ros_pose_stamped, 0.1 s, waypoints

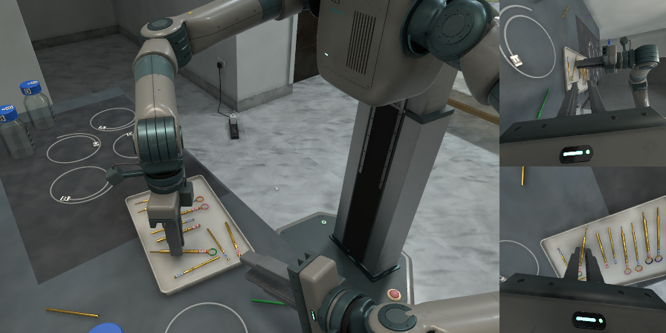R 620 120 826, 0 0 -100, -47 -88 0, 14. L 543 301 914, 24 -91 -34, 8 -33 94, 24. Base. Camera 736 648 1425, -38 -70 -61, -88 48 0
right_pose: {position: {x: 0.6196, y: 0.1197, z: 0.8258}, orientation: {x: -0.970, y: 0.243, z: 0.000, w: 0.002}}
right_gripper: {position: 0.0140}
left_pose: {position: {x: 0.5432, y: 0.3005, z: 0.9145}, orientation: {x: 0.813, y: 0.104, z: 0.077, w: 0.568}}
left_gripper: {position: 0.0237}
base: {forward: 0.0000, left: 0.0000, turn_left: 0.000}

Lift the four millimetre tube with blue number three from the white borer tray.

right_pose: {position: {x: 0.5789, y: 0.0101, z: 0.8532}, orientation: {x: -1.000, y: 0.031, z: -0.001, w: -0.001}}
right_gripper: {position: 0.0170}
left_pose: {position: {x: 0.5431, y: 0.3007, z: 0.9146}, orientation: {x: 0.813, y: 0.105, z: 0.075, w: 0.568}}
base: {forward: -0.0001, left: -0.0003, turn_left: 0.000}
